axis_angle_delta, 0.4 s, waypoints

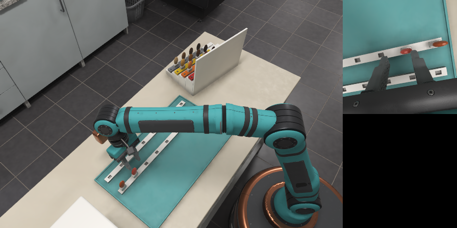R 596 518 106, -34 -5 -94, -13 99 -1, 38. Base. Camera 150 753 1096, 42 -41 -81, -70 -72 0

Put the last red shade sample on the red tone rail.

position: -0.7 1.3 -0.2; rotation: 0.91 0.13 -0.41 0.2
base: 0.0 0.0 0.0
